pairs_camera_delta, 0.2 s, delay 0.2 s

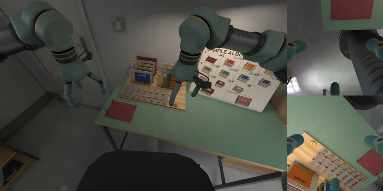R 140 -8 464, 0 69 73, -100 -4 4, 107, tips 0 -64 147, 52 30 147, -52 30 147. L -228 -8 448, 0 69 72, 97 -17 16, 106, tips 0 64 147, 51 -30 147, -51 -30 147. Base. Camera 559, 0 -69 -73

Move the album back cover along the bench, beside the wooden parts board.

R: position x=+0 y=+0 z=+0 rotation rx=+0.1 ry=+0.0 rz=+0.0 grip=-31 thumb thumb_x=+0 thumb_y=+13 thumb_z=+0 index index_x=-16 index_y=-10 index_z=+0 middle middle_x=+16 middle_y=-10 middle_z=+0 | L: position x=+11 y=+44 z=+114 rotation rx=+0.6 ry=-13.8 rz=-14.6 grip=-29 thumb thumb_x=+0 thumb_y=-12 thumb_z=+0 index index_x=-16 index_y=+9 index_z=+0 middle middle_x=+15 middle_y=+10 middle_z=+0 | base forward=+0 left=+0 turn_left=+0.0
